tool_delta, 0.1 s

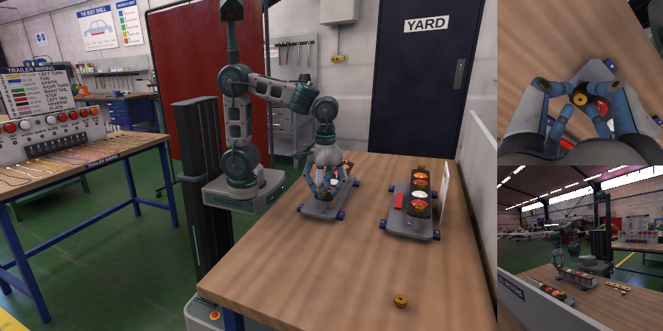R 217 414 847, 0 100 1, 50 -1 87, 41, tips 0 -30 157, 30 0 158, 0 30 157, -31 0 157. Base. Camera 524, -2 35 94, 100 7 0

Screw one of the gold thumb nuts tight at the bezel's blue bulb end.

R500500501500500442501t500500500i500500500m500500500r500500500 B500500500
